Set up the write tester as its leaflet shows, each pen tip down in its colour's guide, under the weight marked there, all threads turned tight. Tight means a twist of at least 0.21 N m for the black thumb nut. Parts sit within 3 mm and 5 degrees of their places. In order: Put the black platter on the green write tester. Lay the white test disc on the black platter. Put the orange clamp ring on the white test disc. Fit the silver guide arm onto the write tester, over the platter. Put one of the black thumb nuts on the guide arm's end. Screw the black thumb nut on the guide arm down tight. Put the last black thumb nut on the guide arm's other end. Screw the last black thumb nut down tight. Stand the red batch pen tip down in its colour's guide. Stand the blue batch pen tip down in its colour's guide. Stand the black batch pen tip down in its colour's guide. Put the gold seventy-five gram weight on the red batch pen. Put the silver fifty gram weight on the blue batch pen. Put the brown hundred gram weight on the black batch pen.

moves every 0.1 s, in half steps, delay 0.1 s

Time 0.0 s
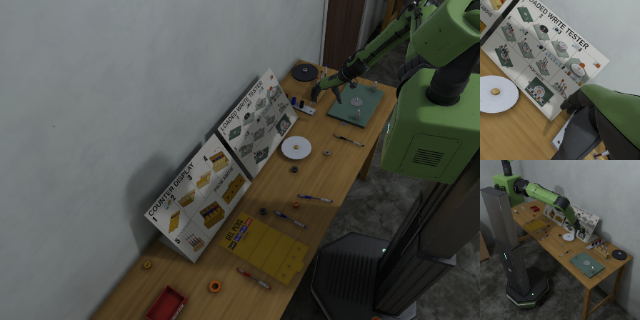C553 R564777530500600500406500533096t515488623i521606624m504606625r487607622e631672513

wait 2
Ri501500500r500489501
Ri502500500m501500500r500458494
Ri502500500m502500500r502437467
Rm502500500r503449447
Rr502478457
Rr501496479
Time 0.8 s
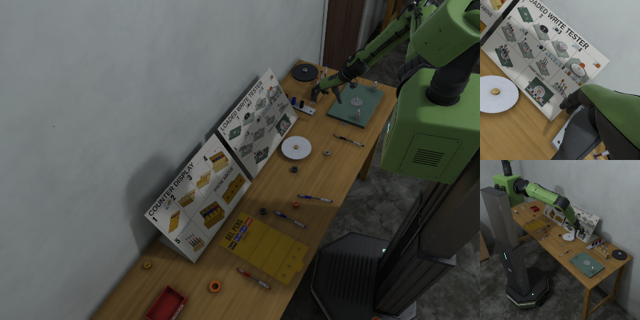C553 R564777530500600500406500533096t515488623i523605624m506606625r489543591e631672513

Rr500499493
Rt500501500i501498501m500499500r500500495
R500500498500496500500t500509501i500488501m500491500
R501500496500490500500t500511501i500486501m500488500
R501500496500484500500t500514501i500488500m500488500
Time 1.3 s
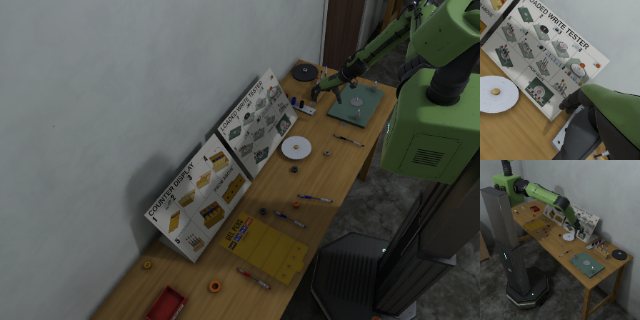C553 R564777530500600500405500532096t515490624i524601626m506604625r490540566e631672513

R501498496500482500500t500512500i500490499m500488500
R501498492500478500500t500513500i500489500m500488500
R504498488500470500500t500513500i500488500m500488500
R505498485500464500500t500506500i500495500m500489500
R507496481500464500500t500503500i500495500m500495500
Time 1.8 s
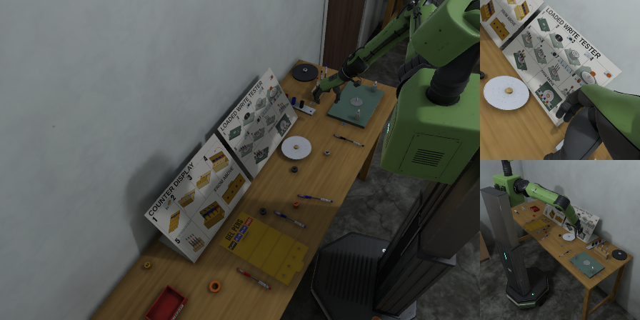C553 R565777528500600500401500513056t515511624i523581625m506583625r490540566e630671513

R506496479500464500500t500503500m500496500
R506496479500464500500
R508496477500462500500t500504500i500498500m500497500
R508494477500462500500t501512498i500494499m500494498r500501498
R506492477500464500500t500501500i500501500m500501500r500501500
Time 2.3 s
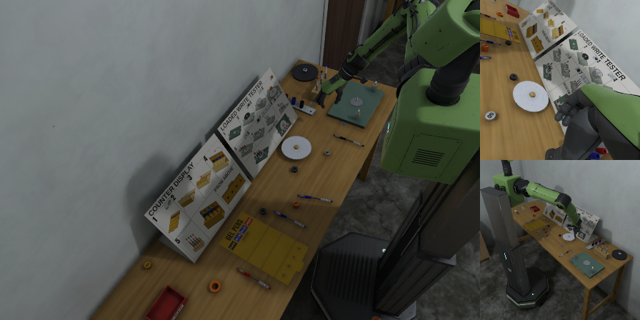C553 R566776523500600500402500480044t515517624i523576625m506576625r490540566e627668514

R506492479500464498500i500502500m500502500r500500501
R507492481500464498500
R505492483498464500500
R501488496498468500500
R496482513500476500500
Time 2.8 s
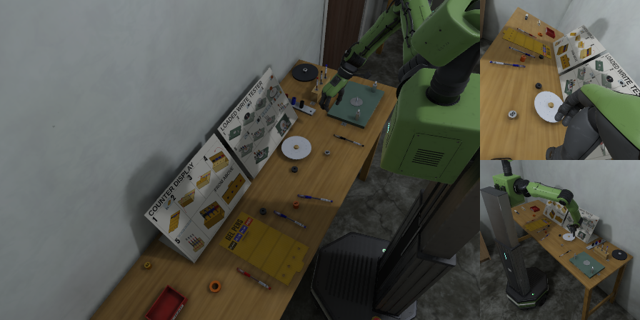C553 R568775518500600501412500452043t515518624i523576625m506576625r490540566e620664516

R491482531500496500500
R487486540500518500500
R487488542500530500500
R490492537500532500500
R491496529500528500500
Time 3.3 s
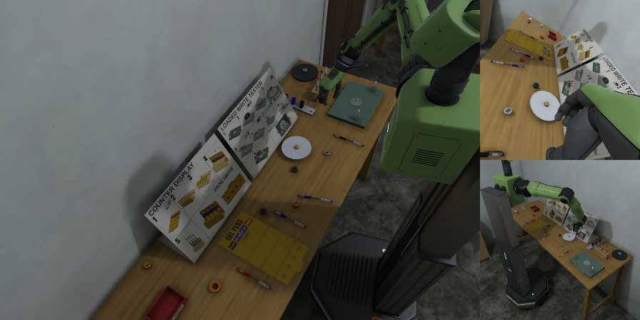C553 R566770525500600500413500450043t515518624i523576625m506576625r490540566e617663516

R493498519500520500500
R494498511500510500500
hold
hold
R500500500
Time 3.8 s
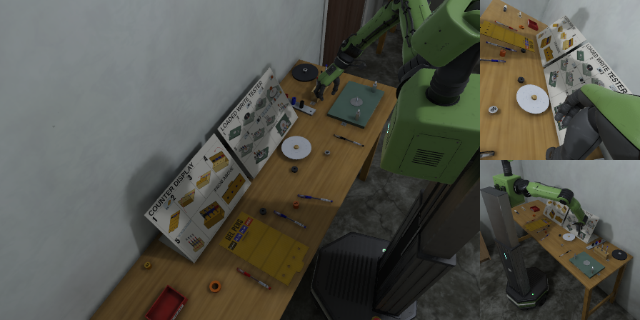C553 R564770530500600500407500464043t515518624i523576625m506576625r490540566e619663516

hold
B500500502
B500500508
B500500517
B500500527
B500500536
R496500497 B500500543
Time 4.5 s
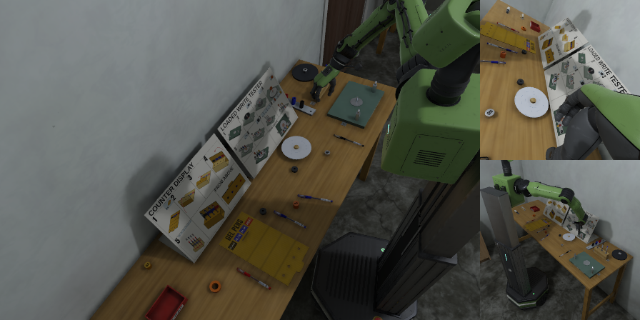C553 R558770528500600500408500460043t515518624i523576625m506576625r490540566e614663517

B500500551
B500500557
B500500564
B500500569
B500500575
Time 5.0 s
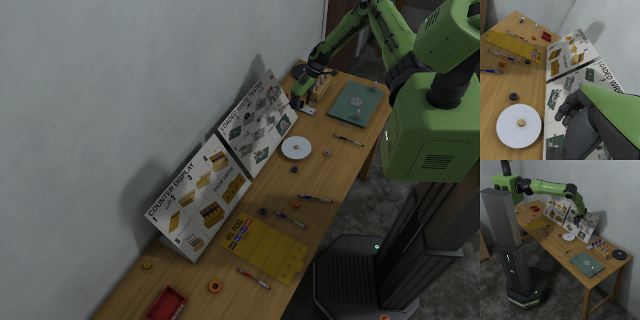C553 R532770516500600500418500443043t515518624i523576625m506576625r490540566e589663516

R498498498 B500500578
R498498498502500500500 B500500582
B500500584
B500500586
B500500587
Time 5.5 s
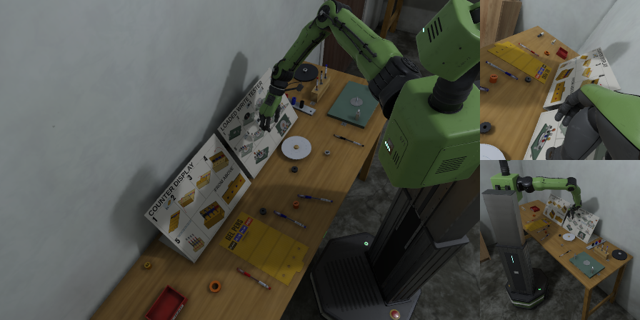C553 R498769490500600501437500422043t515518624i523576625m506576625r490540566e553663505

B500500587
B500500585
B500500583
B500500580
B500500575
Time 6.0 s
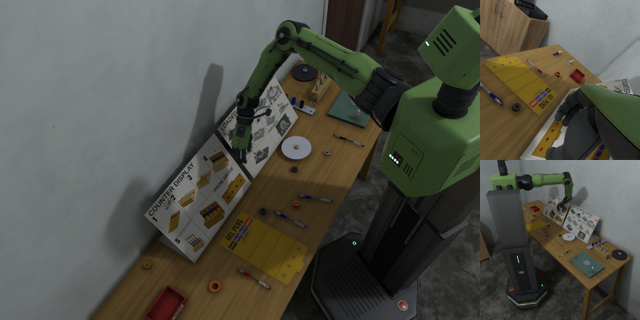C553 R472769452500600501464500407043t515518624i523576625m506576625r490540566e519663483

B500500571
B500500566
B500500559
B500500552
R502500502 B500500545
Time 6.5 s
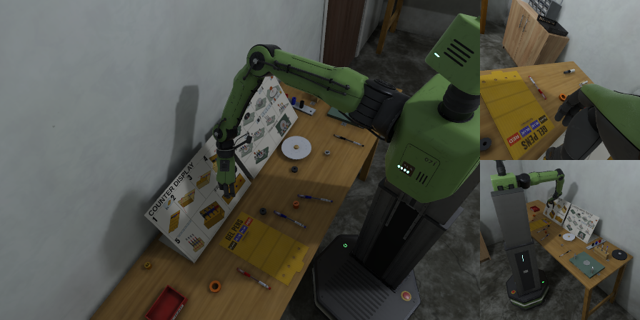C553 R460769416500600501488501401043t515518624i523576625m506576625r490540566e498663459

B500500537
B500500528
R500500502 B500500520
B500500511
R500500502 B499500504
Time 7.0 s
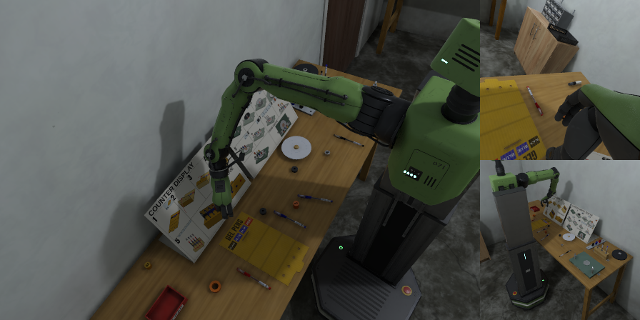C553 R457770398499600501501501400043t515518624i523576625m506576625r490540566e490663445

B494500500
B485500499
B476500499
R505498505 B468500499
B461500499
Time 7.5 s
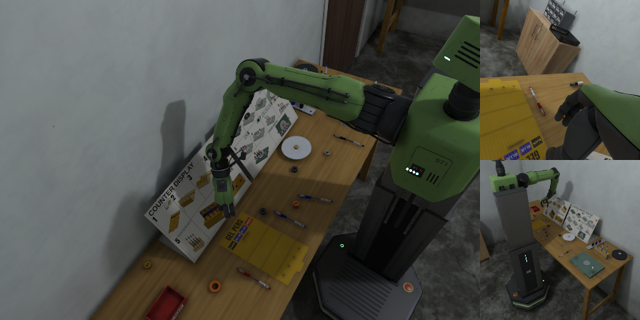C553 R460770401500600501502501400043t515518624i523576625m506576625r490540566e493663448

B454500499
B448500499
B442500499
B437500499
B432500499
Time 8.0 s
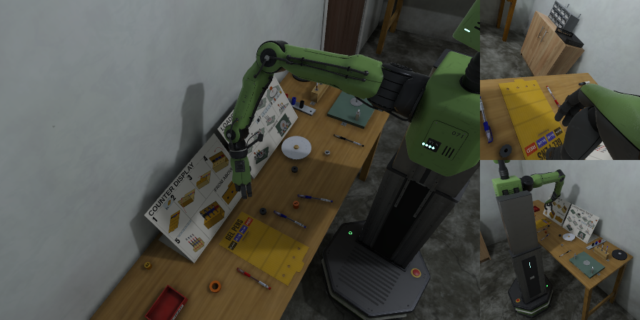C553 R476770420500600501501501400043t515518624i523576625m506576625r490540566e509663467

B429500499
B427500499
B427500499
B426500499
B426500499
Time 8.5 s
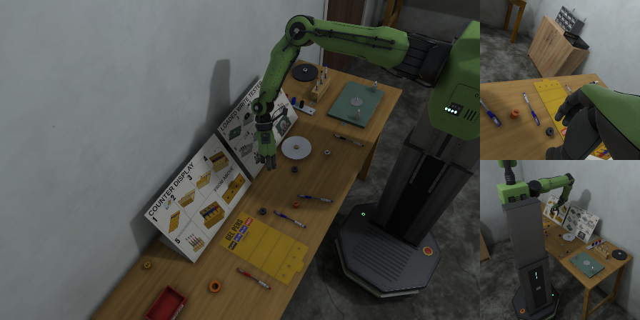C553 R500770449499600500501500400043t515518624i523576625m506576625r490540566e533663496

B428500499
B431500499
B434500499
B438500499
B443500499
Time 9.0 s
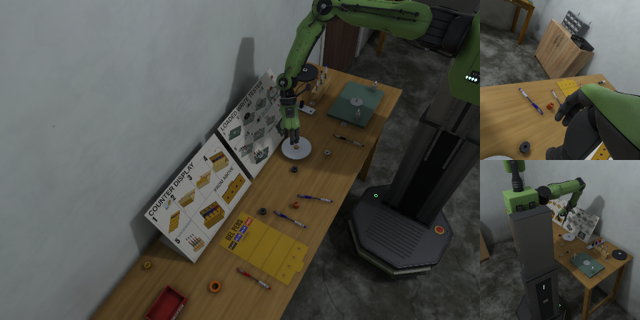C553 R524770478499600500501500400043t515518624i523576625m506576625r490540566e557663525

B449500499
B457500499
B464500499
B471500500
B479500500
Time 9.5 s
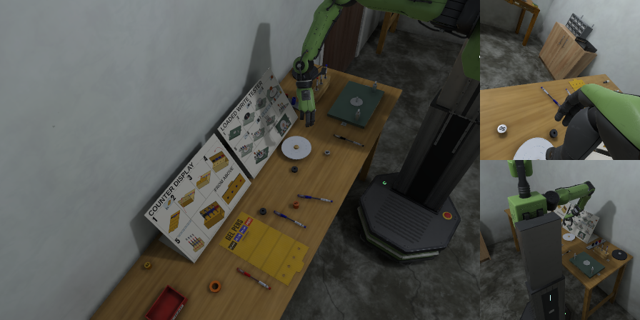C553 R540769498499600500500500400043t515518624i523576625m506576625r490540566e573663545

B488500500
B496500499
B500500494
B500500484
B500500472
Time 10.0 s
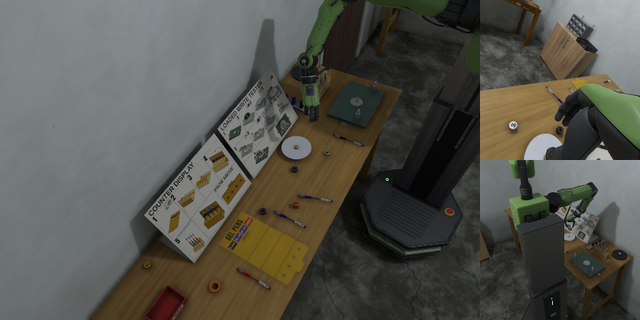C553 R544770503499600500500500400043t515518624i523576625m506576625r490540566e577663550

R503500507 B500500462
R503500507498502500500 B500500453
B500500445
B500500437
R498500500 B500500430
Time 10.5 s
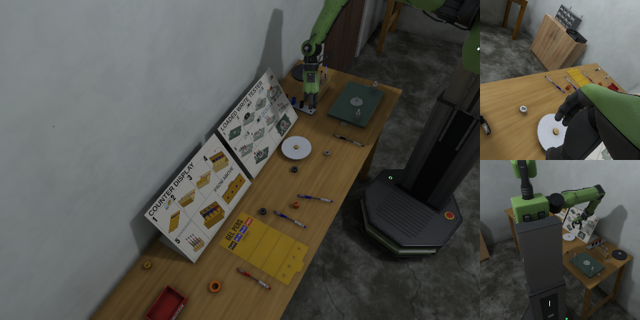C553 R547770522500600500487500401043t515518624i523576625m506576625r490540566e587664566

B500500424
R502500502 B500500420
B500500418
B500500416
B500500416
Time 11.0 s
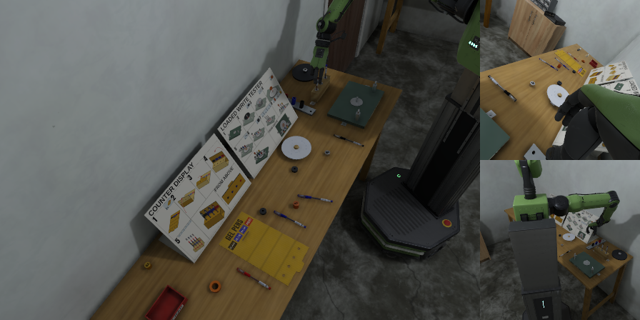C553 R562770564500600500458500409043t515518624i523576625m506576625r490540566e612664592

B500500417
B500500420
B500500424
B500500430
B500500436
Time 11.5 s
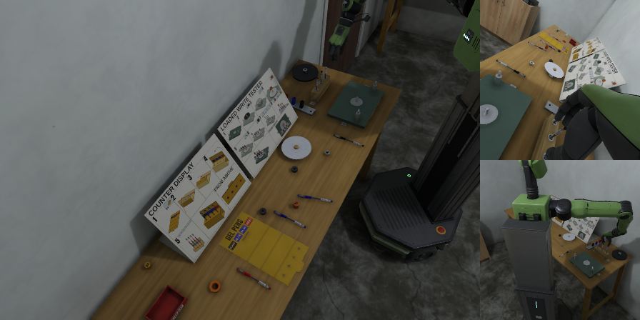C553 R589770598500600500434500425043t515518624i523576625m506576625r490540566e645664611

B500500444
R498500498 B500500452
B500500462
B500500472
R496498497 B500500483
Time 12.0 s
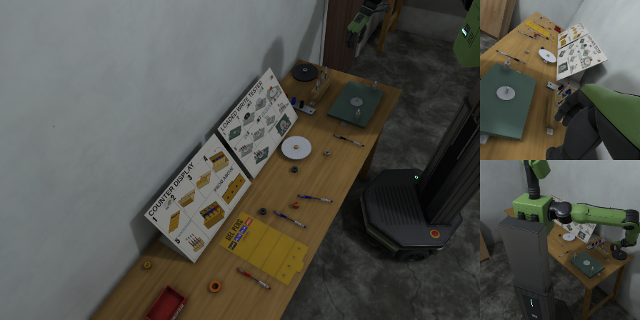C553 R612770616500600500420500440043t515518624i523576625m506576625r490540566e670664618

B500500493
hold
hold
R500504500 B500500500
R500516500e500516500
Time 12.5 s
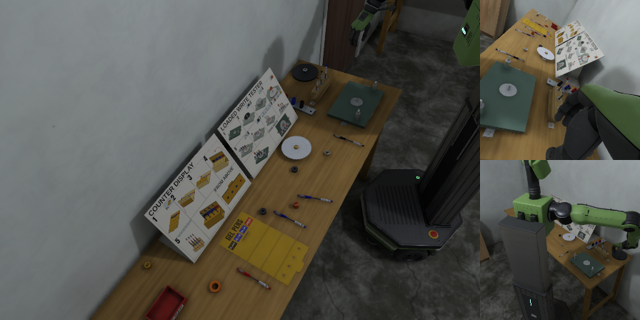C553 R616770619500600500419500442043t515518624i523576625m506576625r490540566e673663619

R500532500e500534500
R500548500e502544500
R500558500e504550501
R498558500e504548501
R498554500e502548500
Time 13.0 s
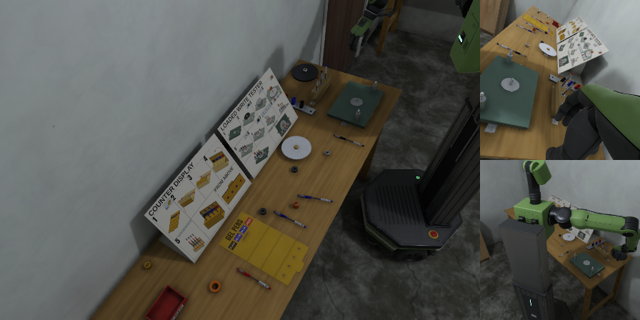C553 R616779619500600501418500442043t515518624i523576625m506576625r490540566e674672619

R496548501e500546500
R496540501e498544500
R496524501e496528499
hold
hold
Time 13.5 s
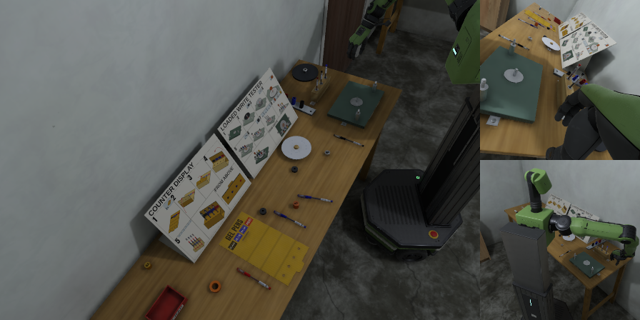C553 R616790619500600500418500442043t515518624i523576625m506576625r490540566e673683619

hold
hold
R497498504502504502500
R490498511503506505500
R482494523507512509500
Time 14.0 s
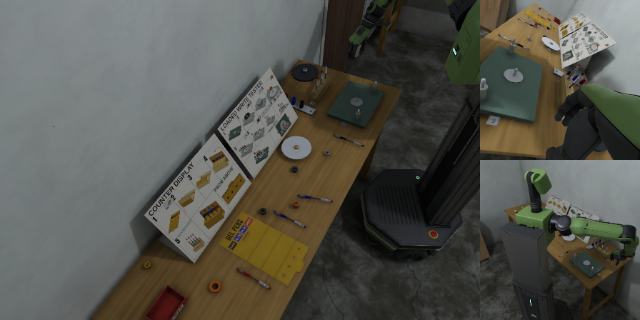C553 R616789619499600501418500443043t515518624i523576625m506576625r490540566e674683619

R476494535508518511500
R473492542510524514500
R470490548512526516500
R472490550513528518500
R473490552514530516500
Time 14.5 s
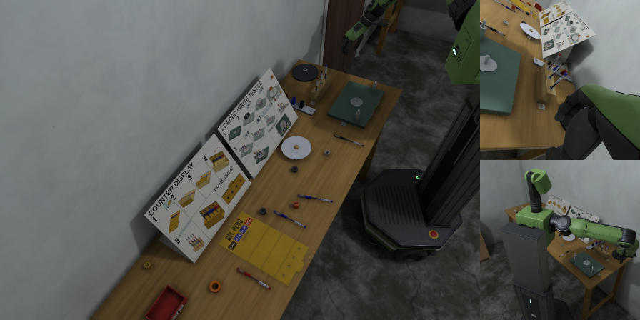C553 R609787629490599509410495457043t515518624i523576625m506576625r490540566e679686619

R476490551512530516500
R478488551510530516500
R480490549510530516500
R482490548510530516500
R484492546508532515500
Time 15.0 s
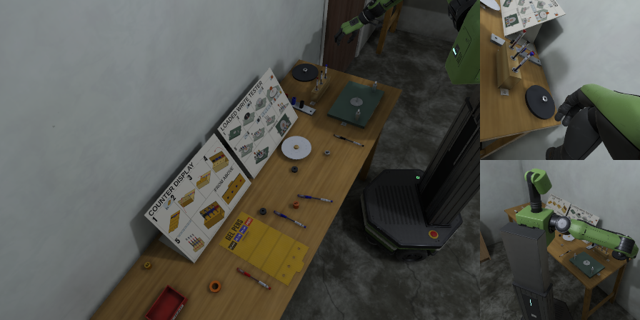C553 R603784643480595523403484482043t515518624i523576625m506576625r490540566e686694618

R486492546508532513500
R489494545506532513500
R489496543506532513500
R492498539504534513500
R492500535502534512500
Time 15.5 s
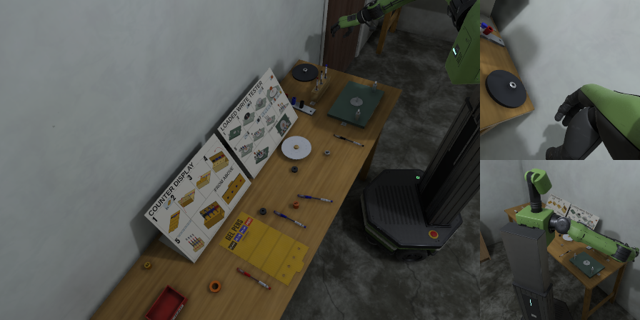C553 R600782655477591535404473508043t515518624i523576625m506576625r490540566e690704615

R493502533500532510500
R493506529500532510500
R492508525498534510500
R493512521496534510500
R492514515495534507500
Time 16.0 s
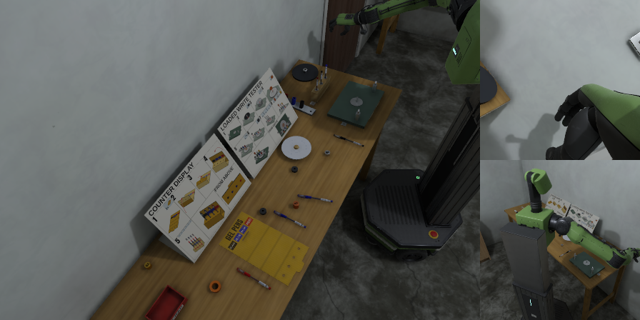C553 R599783663480589541413465534043t515518624i523576625m506576625r490540566e690716611

R488518510493534507500
R483520503491532507500
R480524497489532504500
R478526488487532504500
R471526479484530501500
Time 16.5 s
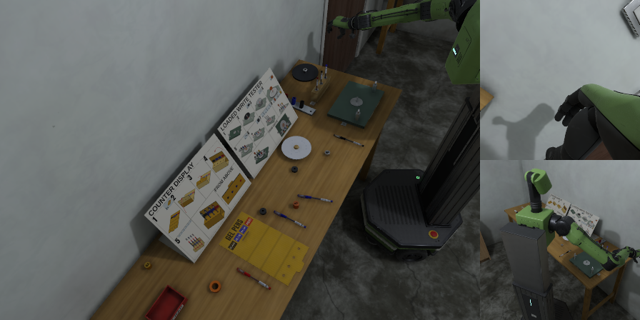C553 R596789666487591539431463563043t515518624i523576625m506576625r490540566e683730605

R462528470482530501500
R454528458480528501500
R446526447478524498500
R437522437476520498500
R432518432476514496500
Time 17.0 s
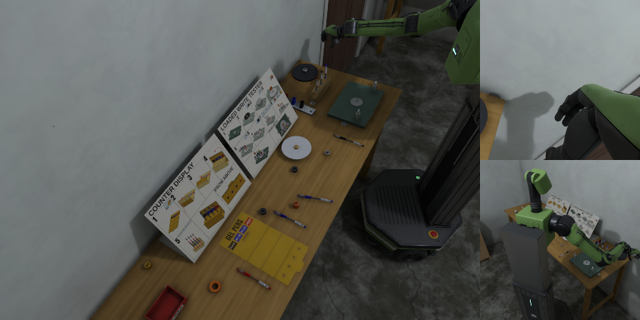C553 R585797656495597525451476584043t515518624i523576625m506576625r490540566e667741595

R428512430476508496500
R426504431478502496500
R423498435482498497500
R428494446487492496500
R434492455490490498500
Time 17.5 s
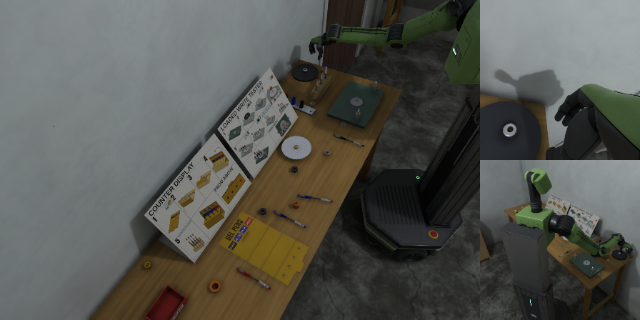C553 R567799638499600505456495590043t515518624i523576625m506576625r490540566e646743584

R450494470494490499500
R466496484498490500500
R483498493
R494498499
hold
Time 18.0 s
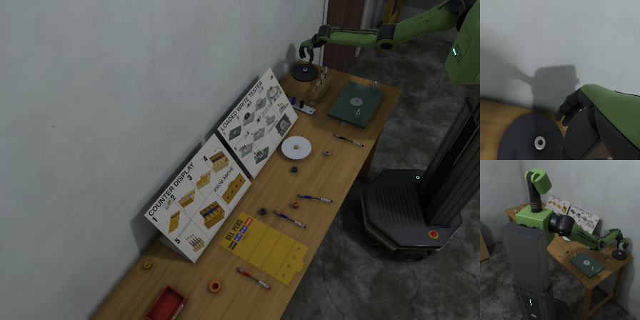C553 R555798631500600500449500586043t515518624i523576625m506576625r490540566e635739579

hold
R498482498500502500500
R498462498500504500500
R496446497500506500500
R496440497500508500500
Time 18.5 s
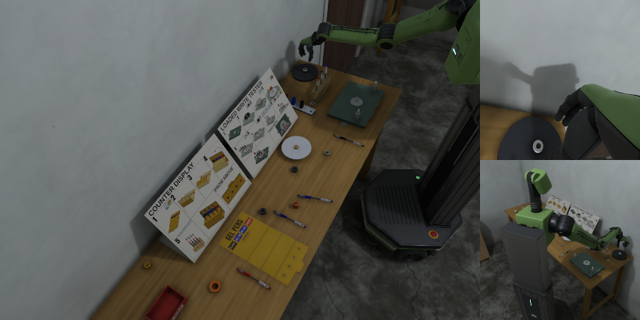C553 R555793631500600500450500587043t515518624i523576625m506576625r490540566e635739580

R494446497
R496462497500504500500
R498482498
hold
R500498500
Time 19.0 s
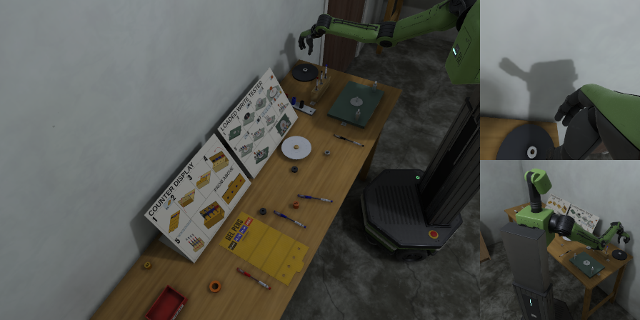C553 R554783630500600500454500589043t515518624i523576625m506576625r490540566e635738581

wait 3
B500500499
B500500496
B500500494
hold
hold
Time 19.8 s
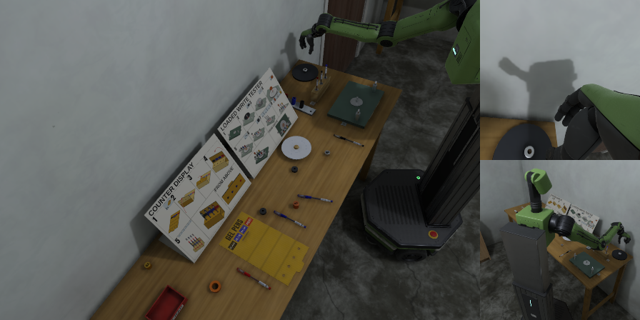C553 R555783632500600500455500589043t515518624i523576625m506576625r490540566e636738582

hold
hold
R500502500
R500514500e500514500
R500532500e500532500
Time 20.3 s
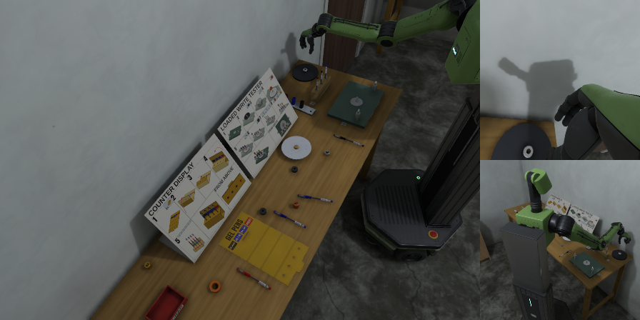C553 R555783632500600500455500589043t515518624i523576625m506576625r490540566e636738582

R500548498e500544500
R498552500e500546498
R500552500e500546500
R500542500e500544500
R500528498e500538502
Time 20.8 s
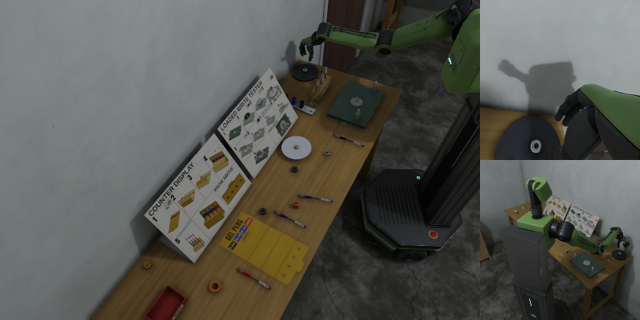C553 R555796632500600500454500589043t515518624i523576625m506576625r490540566e636748582

hold
R500500500
hold
hold
hold
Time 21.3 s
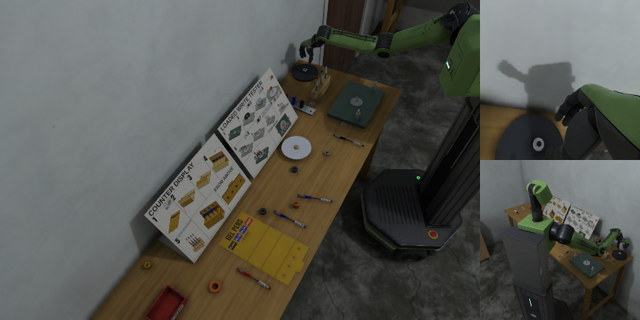C553 R555798632500600500455500589043t515518624i523576625m506576625r490540566e636753582

R496502497500498500500
R493504495500496500500
R493502495
hold
hold
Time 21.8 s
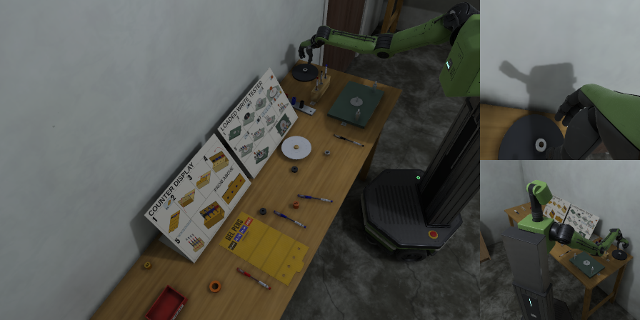C553 R554799631500600500453500588043t515518624i523576625m506576625r490540566e635752582

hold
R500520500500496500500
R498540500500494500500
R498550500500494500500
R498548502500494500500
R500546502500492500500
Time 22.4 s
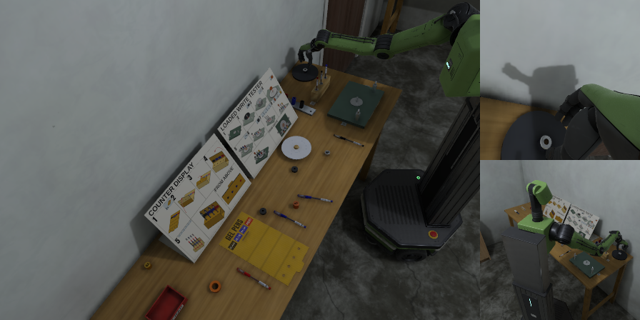C553 R554805631500600500450500587043t515518624i523576625m506576625r490540566e635753580

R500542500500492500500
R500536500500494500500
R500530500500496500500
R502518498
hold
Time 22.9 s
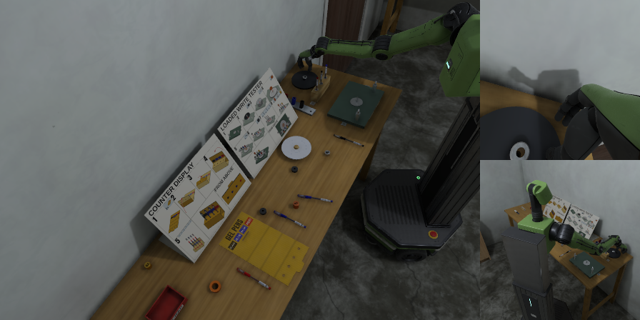C553 R554816631500600500445500584043t515518624i523576625m506576625r490540566e633753579

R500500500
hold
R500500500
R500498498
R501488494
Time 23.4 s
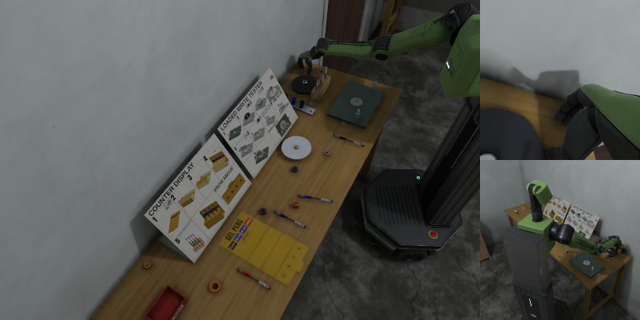C553 R554816631500600500445500584043t515518624i523576625m506576625r490540566e633753579

R500472490500502500500
R497452479500504502500
R497438471500504502500
R494432452496502497500
R490438436493500495500
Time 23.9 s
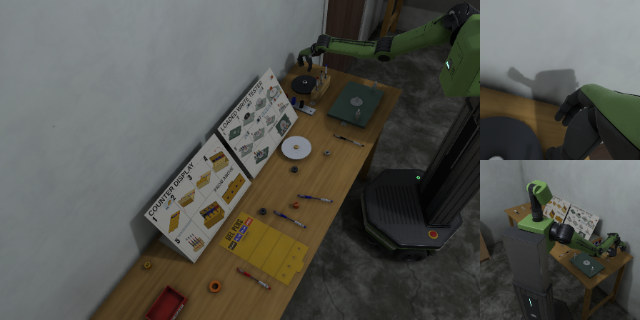C553 R553807627499600500447500585043t515518624i523576625m506576625r490540566e636755579

R486460423493494495500
R488486423493488495500
R492500438495488495500
R495502457498488498500
R496502477
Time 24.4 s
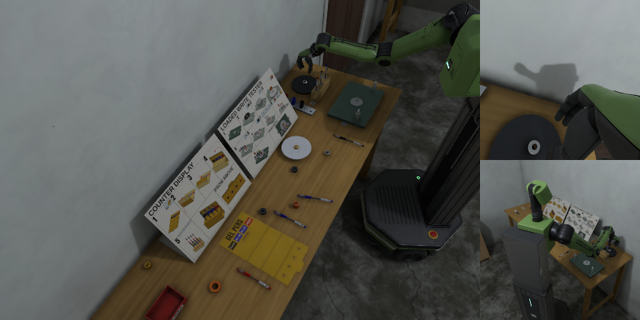C553 R551799610504600495442506581043t515518624i523576625m506576625r490540566e635758574

hold
hold
hold
R498518498500498500500
R498538498500496500500
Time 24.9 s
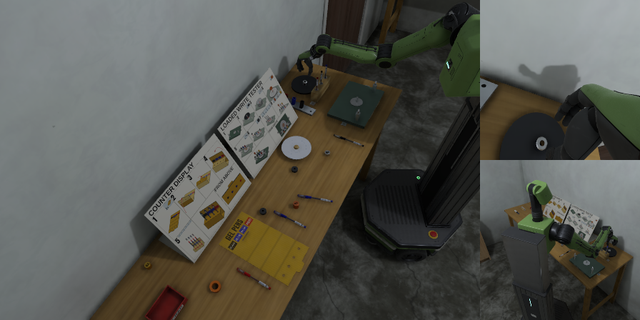C553 R551799607504600495439506579043t515518624i523576625m506576625r490540566e635759573

R500550500500496500500
R500548500500496500500
R500546500500494500500
R500544498500494500500
R500540500500496500500
